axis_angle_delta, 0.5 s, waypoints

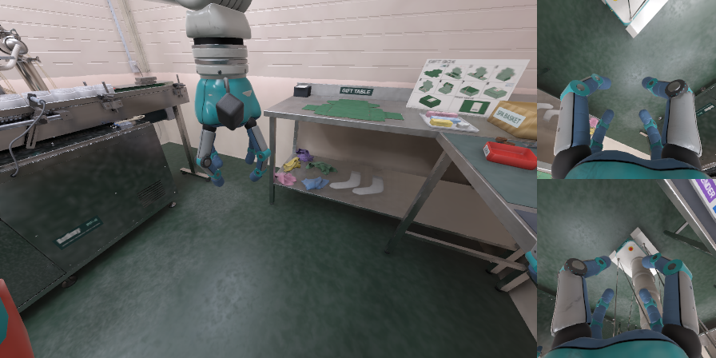R 337 -151 134, 0 0 -100, -100 -1 0, 60, tips 0 -37 123, 36 0 123, 0 37 123, -36 0 123. L 335 217 136, 1 0 -100, -100 0 -1, 59, tips 0 36 123, 36 0 123, 0 -36 123, -36 0 123. Base. Head 31 34. Camera 153 45 282, 70 43 -57, 52 -85 0

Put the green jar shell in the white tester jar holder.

right position: -0.2 0.0 0.2; rotation: -0.33 -0.93 0.18 0.2; gripper: 6.0; thumb: 0.0 0.0 0.0; index: 0.0 0.0 0.0; middle: 0.0 0.1 0.0; ring: 0.0 0.0 0.0
left position: -0.1 0.0 0.1; rotation: -0.07 -0.65 -0.75 0.2; gripper: 6.0; thumb: 0.0 0.0 0.0; index: 0.0 0.0 0.0; middle: 0.0 0.0 0.0; ring: 0.0 0.0 0.0
base: -15.4 2.8 -14.0
head: -0.1 0.0
